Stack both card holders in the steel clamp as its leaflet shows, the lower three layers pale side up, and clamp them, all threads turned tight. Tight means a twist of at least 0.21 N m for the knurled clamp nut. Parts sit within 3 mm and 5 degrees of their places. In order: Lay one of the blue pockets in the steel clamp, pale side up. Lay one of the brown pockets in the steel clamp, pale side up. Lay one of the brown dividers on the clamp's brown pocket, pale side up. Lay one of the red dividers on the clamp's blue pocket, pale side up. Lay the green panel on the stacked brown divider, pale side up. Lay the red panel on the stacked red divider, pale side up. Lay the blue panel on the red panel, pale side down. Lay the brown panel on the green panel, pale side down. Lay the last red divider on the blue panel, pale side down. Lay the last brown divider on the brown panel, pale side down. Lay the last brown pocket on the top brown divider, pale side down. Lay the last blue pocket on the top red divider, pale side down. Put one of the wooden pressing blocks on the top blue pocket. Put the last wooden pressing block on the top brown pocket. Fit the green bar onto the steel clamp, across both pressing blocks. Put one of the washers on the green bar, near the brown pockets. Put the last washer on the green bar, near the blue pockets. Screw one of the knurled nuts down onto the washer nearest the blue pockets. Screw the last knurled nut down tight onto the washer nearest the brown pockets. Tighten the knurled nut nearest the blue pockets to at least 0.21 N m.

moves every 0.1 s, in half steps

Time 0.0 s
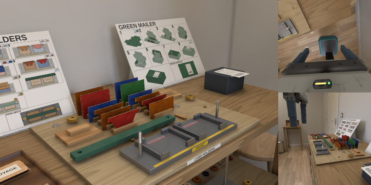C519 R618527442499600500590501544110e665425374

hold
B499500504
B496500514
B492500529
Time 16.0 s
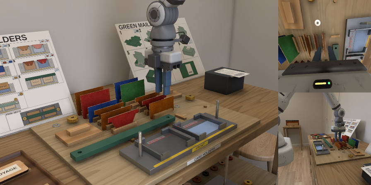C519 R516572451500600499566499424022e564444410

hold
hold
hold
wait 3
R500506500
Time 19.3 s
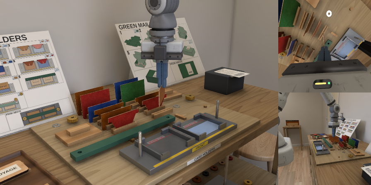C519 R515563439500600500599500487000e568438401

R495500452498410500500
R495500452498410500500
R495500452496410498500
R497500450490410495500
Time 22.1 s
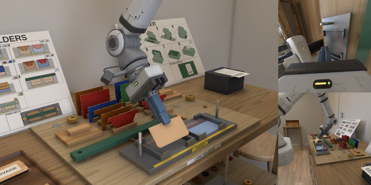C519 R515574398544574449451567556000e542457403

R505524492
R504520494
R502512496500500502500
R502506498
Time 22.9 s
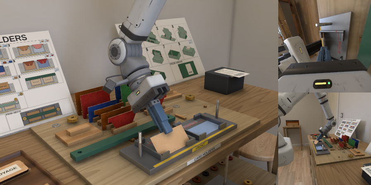C519 R516578397543575449451567556006e540459404

R502498500500500500540
R500498500500500500540
R500500500500500500540
R500500500500500500532
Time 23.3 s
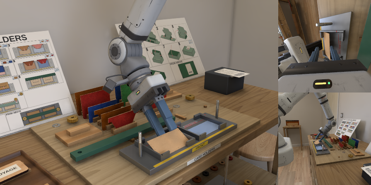C519 R516578397543575449451567556042e540459404

hold
hold
hold
hold
hold
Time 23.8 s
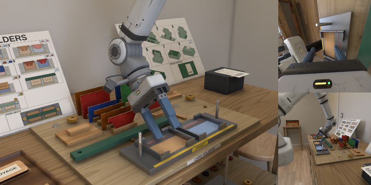C519 R516578397543575449451567556065e540459404

R500484500500500500460
R496468504502500500460
R483462519508500505460
R466466536515500513464
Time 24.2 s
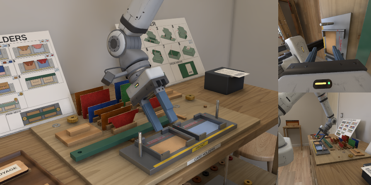C519 R514573399542577451450564558049e543456403

R444480560523500520500
R425498581532500526500
R414506594536500530500
R410506596538500531500
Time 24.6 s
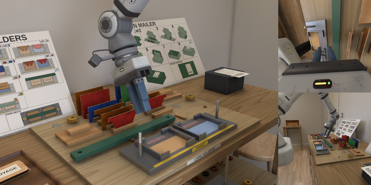C519 R499571415526591469440541569022e545454403

R410504596538500533500
R414502592536498532500
R427502579530500526500
R442502560521500521500
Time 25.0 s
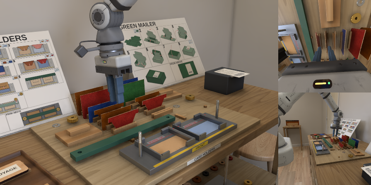C519 R481571434505600493435509575022e544456405

R464500537513500513500
R483500519506500506500
hold
R498500502
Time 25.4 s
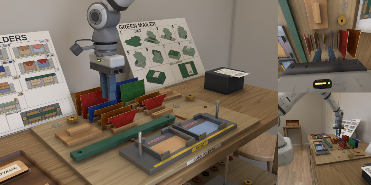C519 R476571439500600499435500576022e543457405

hold
hold
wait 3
R500508500
R500516498
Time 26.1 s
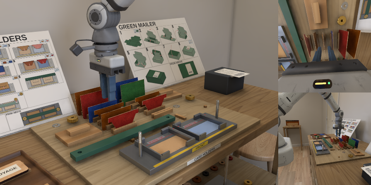C519 R476572439500600499435500576022e543458406

R500528498
R502534498
R502526500
R500514500
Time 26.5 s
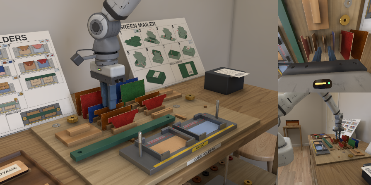C519 R476578439500600499435500576022e541460407

R500506500
hold
hold
R500498500500500500478
hold
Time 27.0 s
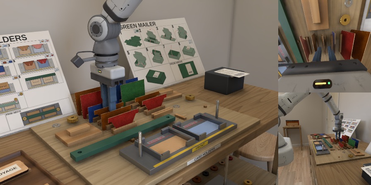C519 R476579439500600499435500576022e540461407

hold
hold
hold
hold
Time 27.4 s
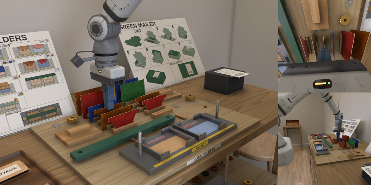C519 R476579439500600499435500576001e540461407

hold
hold
R500488500
R500472500
R502446500
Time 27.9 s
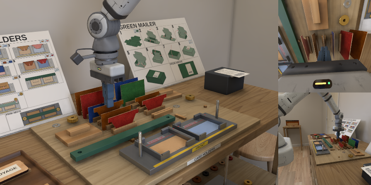C519 R476576439500600499435500576000e541459406

R502428498500504500500
R506430494500516500500
R513448487500532500500
R521472479500554500500
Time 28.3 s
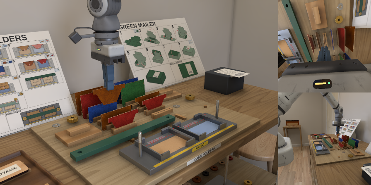C519 R478563438499600500445500583000e547452403

R526490472502574500500
R530498468502584500500
R532500466500588500500
R534500466498590500500
